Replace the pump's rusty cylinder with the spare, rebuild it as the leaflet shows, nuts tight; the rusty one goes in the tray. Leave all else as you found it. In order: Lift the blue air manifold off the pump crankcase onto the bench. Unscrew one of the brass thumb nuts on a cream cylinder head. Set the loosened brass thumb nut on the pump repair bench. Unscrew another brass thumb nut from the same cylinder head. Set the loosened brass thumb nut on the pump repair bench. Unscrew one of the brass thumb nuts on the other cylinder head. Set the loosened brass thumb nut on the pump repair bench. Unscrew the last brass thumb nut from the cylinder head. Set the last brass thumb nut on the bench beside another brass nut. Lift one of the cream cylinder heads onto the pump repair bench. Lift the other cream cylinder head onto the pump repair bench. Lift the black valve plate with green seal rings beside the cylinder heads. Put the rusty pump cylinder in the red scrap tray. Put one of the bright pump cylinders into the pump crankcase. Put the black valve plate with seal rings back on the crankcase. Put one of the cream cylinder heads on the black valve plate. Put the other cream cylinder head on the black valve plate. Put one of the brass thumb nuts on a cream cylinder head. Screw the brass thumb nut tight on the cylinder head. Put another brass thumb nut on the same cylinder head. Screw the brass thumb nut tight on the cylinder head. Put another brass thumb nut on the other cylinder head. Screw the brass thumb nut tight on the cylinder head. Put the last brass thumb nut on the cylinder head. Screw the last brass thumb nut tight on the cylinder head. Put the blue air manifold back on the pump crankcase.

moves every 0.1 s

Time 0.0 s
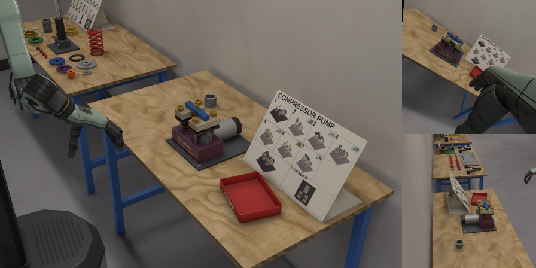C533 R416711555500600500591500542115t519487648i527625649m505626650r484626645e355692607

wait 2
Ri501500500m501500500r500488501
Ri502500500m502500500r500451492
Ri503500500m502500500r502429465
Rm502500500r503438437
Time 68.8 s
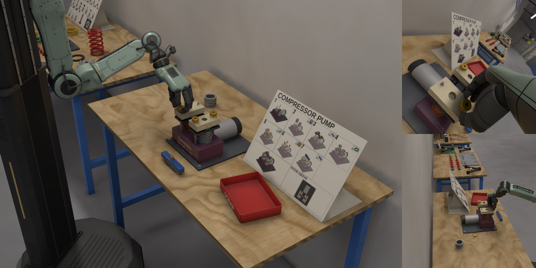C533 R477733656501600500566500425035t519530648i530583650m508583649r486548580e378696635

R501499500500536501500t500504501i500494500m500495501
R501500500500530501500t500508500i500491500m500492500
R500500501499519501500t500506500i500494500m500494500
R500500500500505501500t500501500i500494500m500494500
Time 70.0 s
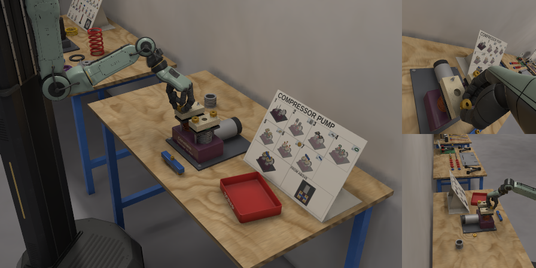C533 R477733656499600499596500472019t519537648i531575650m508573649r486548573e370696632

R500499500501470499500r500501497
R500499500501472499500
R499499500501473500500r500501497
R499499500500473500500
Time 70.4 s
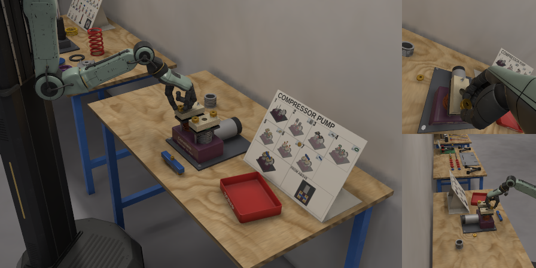C533 R477733656500600500599500515018t519537648i531575650m508573649r486550570e365695632

R500499500500472500500
R499499500501472500500t502516495m500493497r500502498
R499499500501472500500
R499499500500470500500
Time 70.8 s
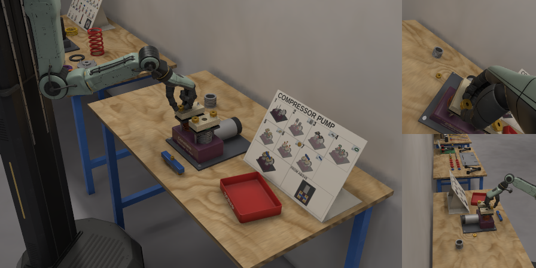C533 R477733656501600500583499555019t519537648i531575650m508574649r486552567e370696634

R499499500500468501500
R499499500500466501500
R499499500500463501500
R498500500500458501500
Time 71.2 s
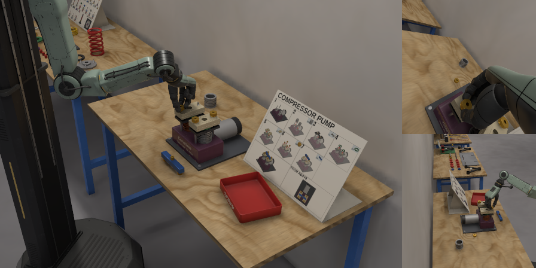C533 R477733656500600500542500591019t518537648i531575650m508574649r486552567e383696634

R498499500500456500500
R498499500500460501500
R498499500499466501500t503513497i499491497m500494498
R498499500499478501500t501505499i500497499m500498499
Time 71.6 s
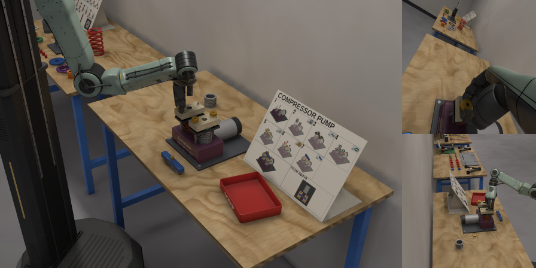C533 R477733657501600500487500599019t518536648i531575650m508574649r486552567e401693633

Rt501500500i500501500m500501500
R498499499500510501500t500500499
R498500499500526500500i500501500m500501500
R498500499499537500500t501500500i500501500m500501500
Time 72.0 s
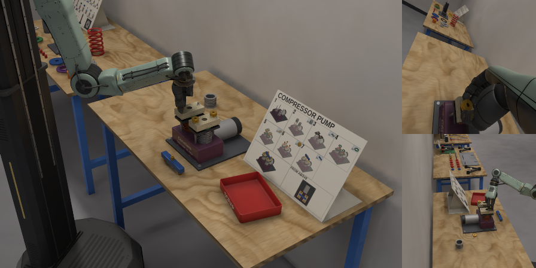C533 R477732657500600500508500600022t517535648i531576650m508576649r486552567e398694633

R499500500499544500500t500498500i500503500m500502499
R500500500500545499500t501494501i500507500m500505500r500499503
R501500499500542499500m500506500r500499506
R501500499500540499500t502497501r500499507
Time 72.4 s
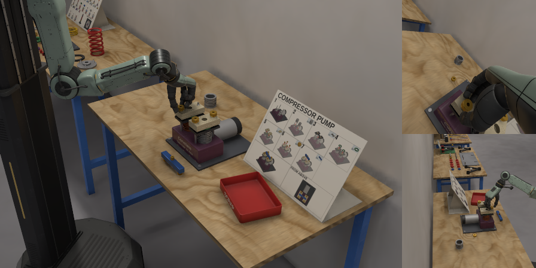C533 R477733656499600500566501575033t518530648i531582650m508582649r486551571e380696634

R500500500500536499500m500502500r500499507
R500499500499532498500t501500500r500499506
R501499500499530498500r500498505
R501499500500530499500
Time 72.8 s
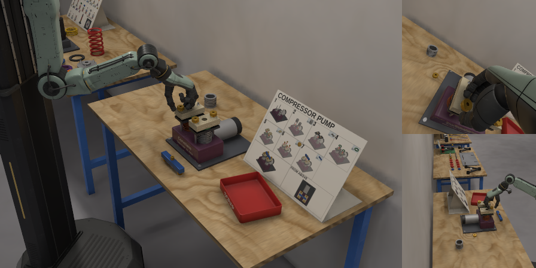C533 R477733657499600500593501536034t519530649i531583650m508583649r486549579e368696634

R500499500500530499500
R500499500500529499500
R500500500499528499500
R500500500499528499500
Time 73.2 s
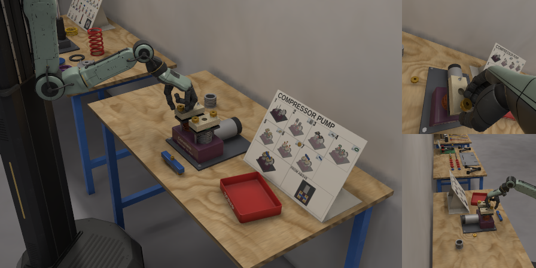C533 R477733656500600500600500492034t519530649i531583650m508583649r486548579e366695632

R501499500500529499500
R501499500500530500500
R500500500500531500500
R501500501500533500500
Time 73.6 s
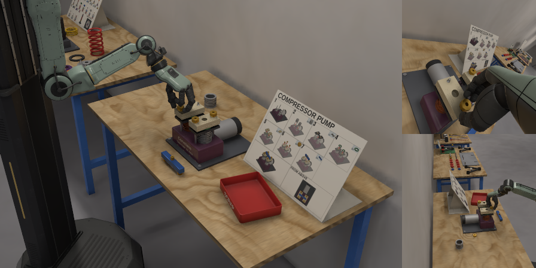C533 R477733656501600501585500448034t519530649i531583650m508583649r486548579e371696632

R501500501499536501500
R500500500499538501500t500501500i500497500
R500500500500537501500t500505500i500494500m500496501
R501500500500532501500t500508500i500491500m500492501
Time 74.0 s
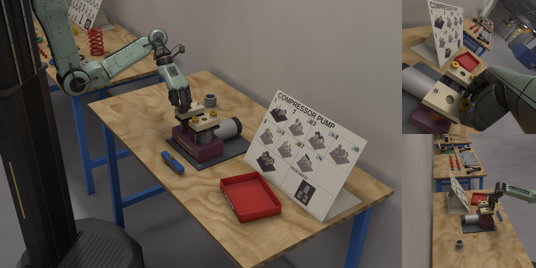C533 R477733656501600500545500411029t519532649i531579650m508581650r486548579e384696639

R501499501500520501500t500510500i500494500m500489500
R500499500500508501500t500499500i500494500m500495500
R500500499500502501500t501501500i500498500
Rt502508498i499495499m500498499r500500499
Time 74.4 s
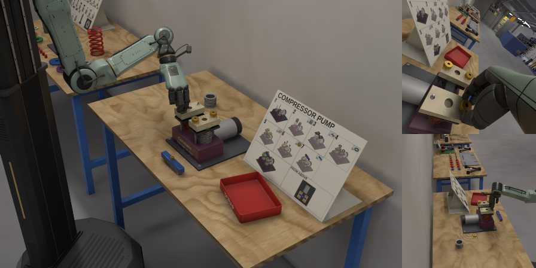C533 R477732656501600500533500406022t518533649i531574651m508575650r486548579e390695642

R500500500500500501500t502517495i498493497m500494497r500500496
Rt503519495i498492497m500493497
R500500500500498500500t503520494i498491497m500494497r500500496
R500500500500486500500i499490497r500500497
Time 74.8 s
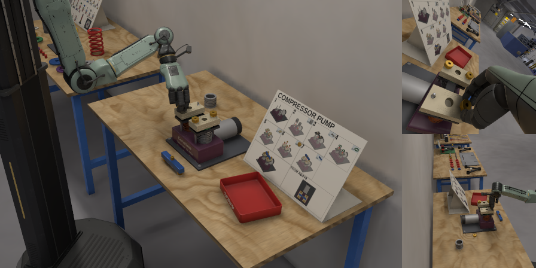C533 R477732657500600500536500407019t518536648i531574650m508573649r486548575e390695642

R500500499500473500500r500500497
R500500499500466500500r500501497
R500500500500462500500r500501497
R500500500501462500500
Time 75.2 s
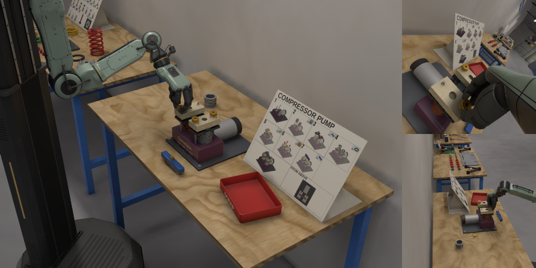C533 R477733656499600499579500438018t519536648i532575650m508573649r486549571e378696636

R500500500501465499500r500501497
R500500500501468499500
R499500500500469499500
R499500500500470499500t501518495r500501498
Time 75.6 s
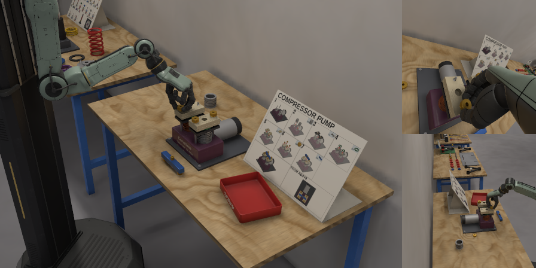C533 R477732656500600499599500483018t519537648i532575650m508573649r486550569e368696632

R500500500501472500500
R499500500501472500500
R499500500500472500500
R499500500500472500500
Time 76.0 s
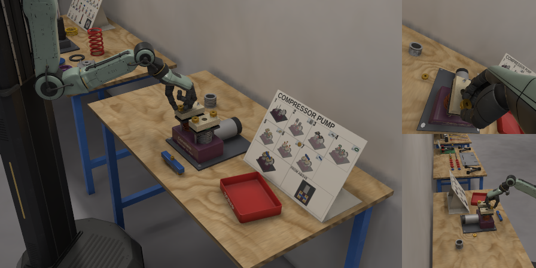C533 R477732656500600500597500525018t519537648i532575650m508573649r486551567e366695633

R499500500500472500500i497488496m499493497r500501500
R499500500500472500500
R499500500500471501500
R499500500500468501500
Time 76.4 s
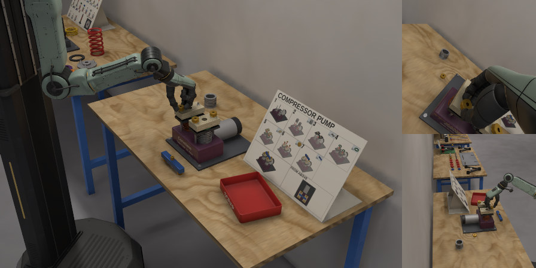C533 R477732656501600500576500565018t518537648i531575650m507573649r486552567e372696634

R499500500500465501500
R499500500500463501500
R499500500500459501500
R499500500500456501500
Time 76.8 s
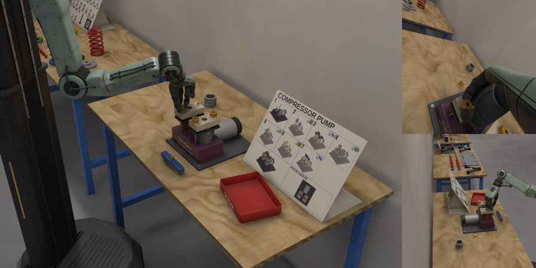C533 R477732657501600500526500596018t518537648i531575650m507573649r486552567e388695633

R499499500500459501500
R499499500500466501500t502514496i499491497m501494498
R498499500500479501500t501505499i500497499m500498499
Rt500499500i500501500m500501500
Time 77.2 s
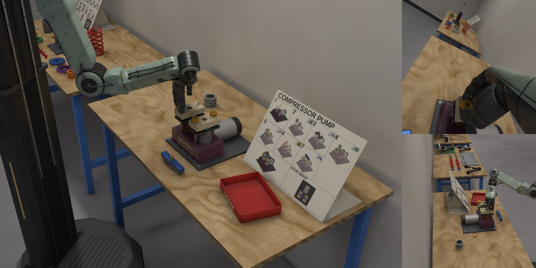C533 R477732657500600501484499599019t517536649i531575650m507574649r486552567e403692633

R498500499499510500500
R499500499499525500500i499501500m500501500
R499500499500537500500t501500500i500501500
R500500500500545500500t501498500i500503500m500502500
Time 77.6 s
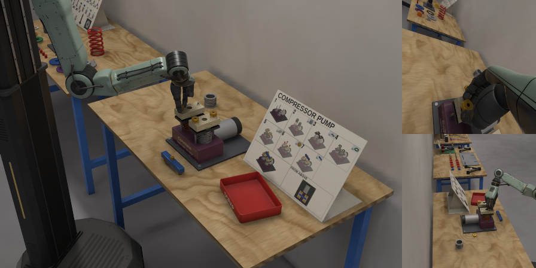C533 R477732657499600500525500597023t517535649i531577650m507577650r486552567e394694633

R500500500500545499500t501494500i500507500m500506500r500499503
R500499499500541499500t501494500i500506500m500507500r500499506
R500499499500539499500t501496500m501505500r500499506
R501499500500536498500t501499500m501501500r500499506
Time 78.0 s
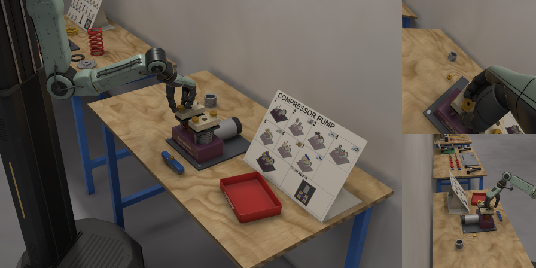C533 R477733656499600500575501566035t519529649i531583650m508583649r486551573e376696634

R501499500500533498500r500499506
R501498500500531498500r500498505
R501498500500530499500r500498504
R500499500500529499500
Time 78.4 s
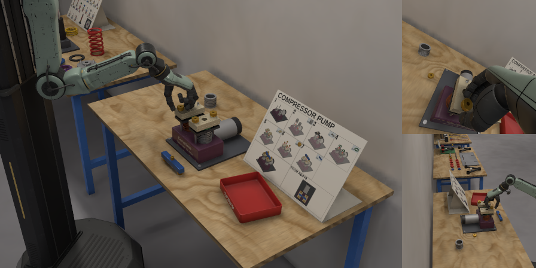C533 R477733656499600500597501525034t519529649i531583650m508583649r486548579e367696634

R501499500499529499500
R501499500499529499500
R501499500500528499500
R500499500500529499500
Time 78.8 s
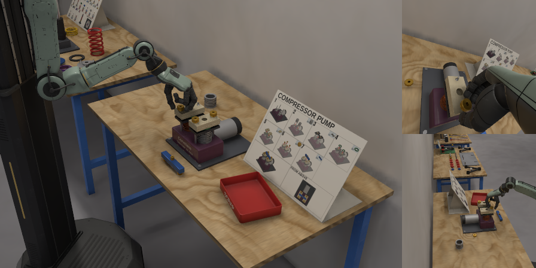C533 R477732656500600500598500481034t519529649i531583650m508583649r486548579e366696632

R500499500500530500500
R500500501500530500500
R501500501499533500500
R501500500499537501500
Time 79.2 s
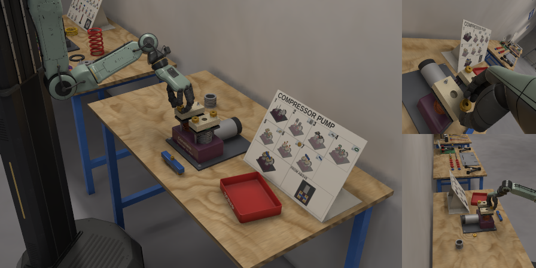C533 R477732656501600500577500437034t519529649i531583650m508583649r486548579e374696634

R501500500500539501500t501502500i500497500m500499500
R501500501500536501500t501505500i500494500m500496500
R500499501500531501500t500508500i500491500m500492500
R500499500500520501500t500509500i500494499m500490500
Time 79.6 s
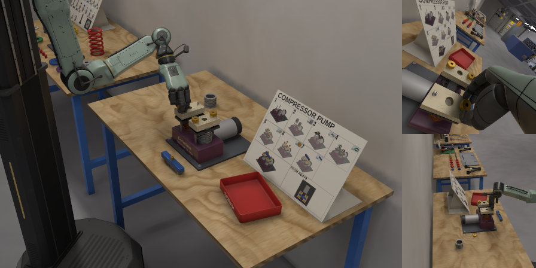C533 R477732657501600500537500407024t519534649i531576650m508577650r486548579e387695641

R500499500499506501500t500499500i500494500m500496500
R500500499500489501500t501501500i500499500
R500500499500474501500t501508498i499496499m500499499r500500499
R500500500500465500500t501517496i499493498m500495498r500500497
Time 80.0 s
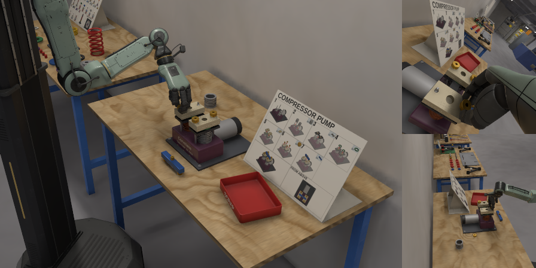C533 R477732657499600500557500418021t520534649i531575650m508574649r486548579e385695640

R499500500500462499500t501521494i498490497m499492497r500500496
R499500499500462499500
R500500499500465500500t501520494i498488496m499492497r500500496
R500500499501467500500t501519494
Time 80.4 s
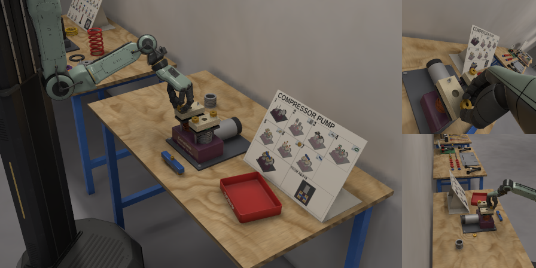C533 R477732657499600499592501460018t520536649i531575650m507573649r486548574e372696633

R500500500501469499500r500500497
R500499500501470499500r500501497
R500499500500471499500
R499500500500471499500r500501497
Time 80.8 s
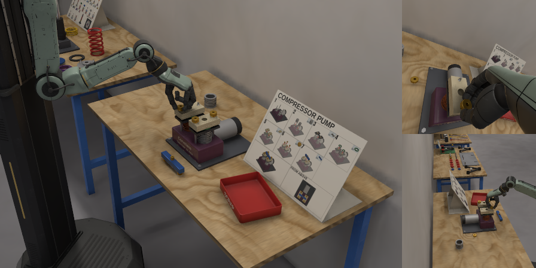C533 R477732657500600499600500504018t519537648i531575650m507573649r486549571e366695632

R499500500501471500500
R500500500501472500500r500501498
R499499500500472500500
R499499500500472500500
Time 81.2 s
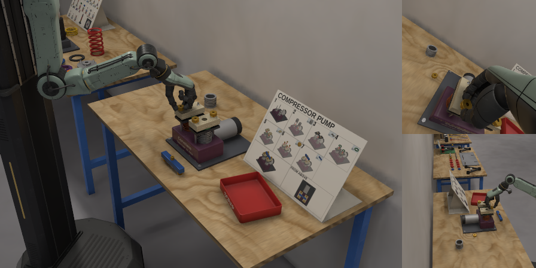C533 R477732656501600500589500546018t518537648i531575650m507573649r486550569e368696634

R500500500500471501500r500502499
R499500500500468501500
R499500500500466501500
R499500500500463501500
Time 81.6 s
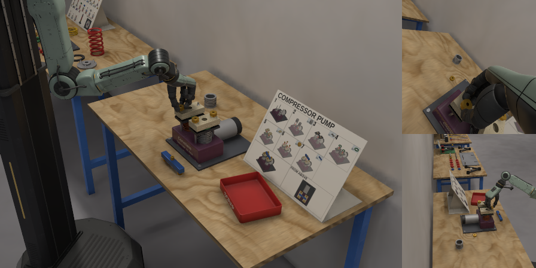C533 R477732657501600500556500583018t518537648i531575650m507573649r486552568e379696634

R499500500500459501500
R499500500500456501500
R499499500500459501500
R499499500500466501500t503515496i499491497m500493497
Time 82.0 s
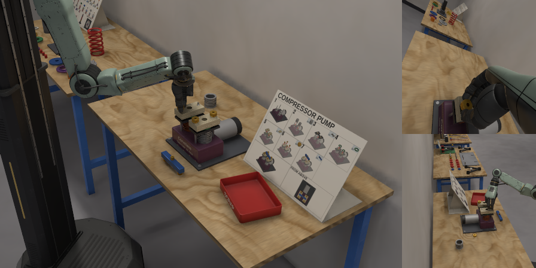C533 R477732657501600500497500600018t517537648i531574650m507573649r486552568e397694633

R499499500500479501500t501506499i499497499m500497499
Rt500499500i500501500m500501500
R498499499500509500500
R498500499500525500500i500501500m500501500
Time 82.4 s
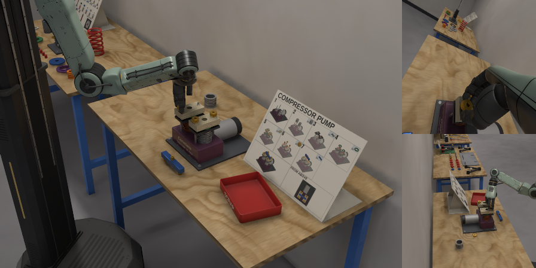C533 R477732657500600500495500600022t517535648i531576650m507575650r486552568e401693633

R499500500500537500500t501500500i500501500m500501500
R500500500499545500500t500498500i500503500m500502500
R500500499499545499500t501493500i500507500m500506500r500499503
R500499499500542499500t502493500m501507500r500497507
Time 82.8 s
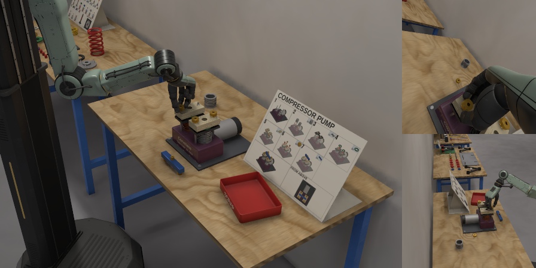C533 R477732656499600499554501584030t517531648i531580650m507580650r486551569e384696634

R501499500500539499500t502496500m501506500r500497508
R501499500500536498500t501500500m501502500r500498508
R501499500500532498500t501501500
R501498500500531498500r500500503
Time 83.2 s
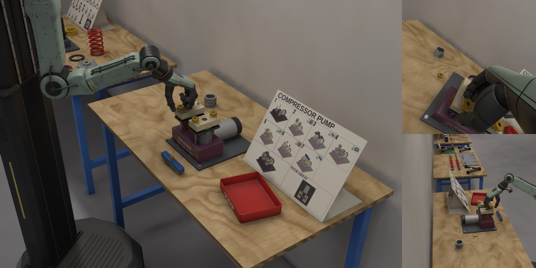C533 R477733657499600500589501546035t519529648i531583650m508584650r486548578e371696634

R501498500500530498500m500499500r500500502
R500499500500529499500
R501499500500529499500
R501499500500529499500
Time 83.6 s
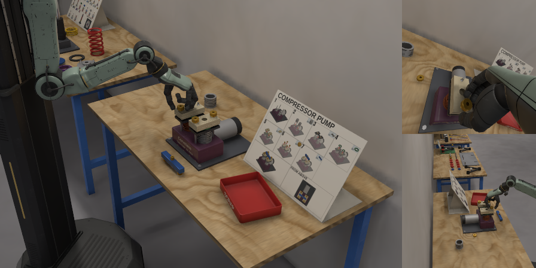C533 R477732657499600500600501503034t519529648i531583650m508583650r486548580e366695632

R500499500500528499500
R500499500499529499500
R500500500499530500500
R501500500500530500500
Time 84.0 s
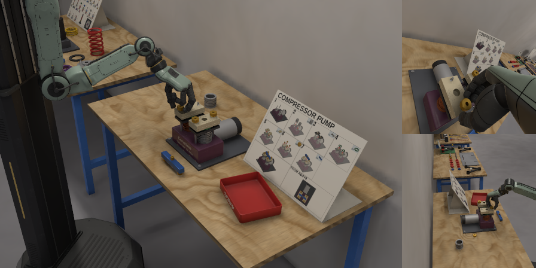C533 R477732656500600500591500459034t519529648i531583650m508583650r486548580e369696632

R501500501500533500500
R500500501500537501500
R500499500500538501500t500501500i500498500m500498500
R501499500500536501500t500505500i500494500m500495500
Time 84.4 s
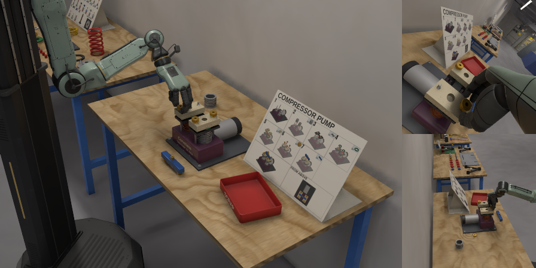C533 R477732656501600501556500417033t519530648i531582650m508582650r486548580e381696637

R501500500499532501500t500508500i500491500m500492500
R501500500499520501500t500510500i500494500m500495500
R500500501500508501500t500499500i500494500m500495500
R500500500t501502499i499498499m500499499
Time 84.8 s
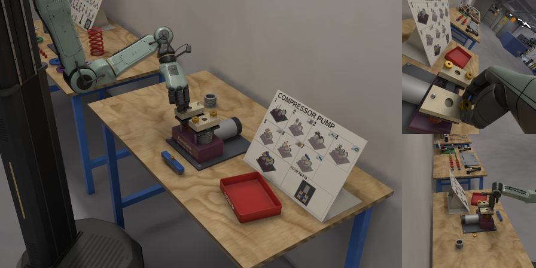C533 R477732657501600500533499406022t518534649i531575651m508575650r486548580e389695642

Rt502509497i499494498m500496498r500500498
R500500500500500501500t502514496i499493497m500495497r500500496
R500500500t502509498i499496499m500498499
R500500500500498500500t502510498i499495499m500498500r500500496
